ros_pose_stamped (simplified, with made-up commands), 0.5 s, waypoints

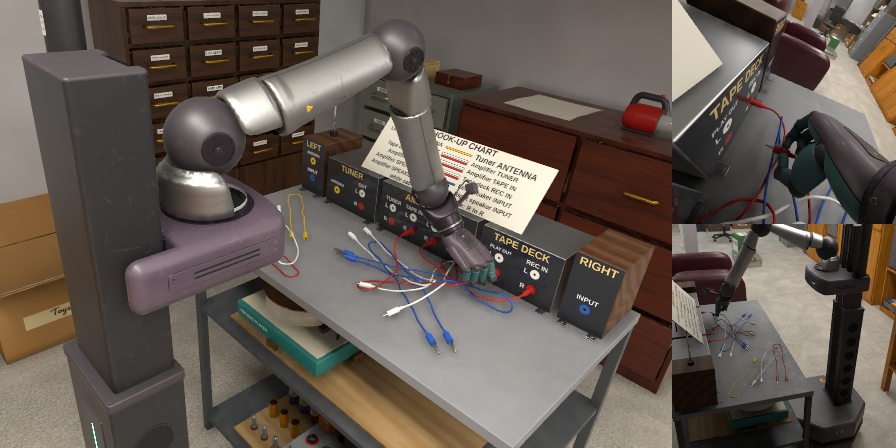R 625 -169 47, 26 -2 -96, -10 -100 -1, 0, tips 17 35 106, 19 56 108, 6 45 63, -10 43 55, -22 42 51. Base. Camera -328 -666 697, 63 63 -46, 73 -68 6
pose: {position: {x: 0.6252, y: -0.1694, z: 0.0468}, orientation: {x: 0.990, y: -0.049, z: 0.133, w: 0.004}}
gripper: {position: 0.0004}
thumb: {thumb_x: 0.0175, thumb_y: 0.0354, thumb_z: 0.1062}
index: {index_x: 0.0186, index_y: 0.0564, index_z: 0.1076}
middle: {middle_x: 0.0063, middle_y: 0.0453, middle_z: 0.0628}
ring: {ring_x: -0.0101, ring_y: 0.0433, ring_z: 0.0555}
little: {little_x: -0.0220, little_y: 0.0422, little_z: 0.0506}
base: {forward: 0.0000, left: 0.0000, turn_left: 0.000}

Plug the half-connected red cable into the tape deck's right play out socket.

pose: {position: {x: 0.6545, y: -0.1691, z: 0.0269}, orientation: {x: 0.992, y: 0.002, z: 0.130, w: -0.001}}
thumb: {thumb_x: 0.0164, thumb_y: 0.0415, thumb_z: 0.1027}
index: {index_x: 0.0196, index_y: 0.0482, index_z: 0.1033}
middle: {middle_x: 0.0063, middle_y: 0.0446, middle_z: 0.0627}
ring: {ring_x: -0.0103, ring_y: 0.0436, ring_z: 0.0553}
little: {little_x: -0.0216, little_y: 0.0422, little_z: 0.0505}
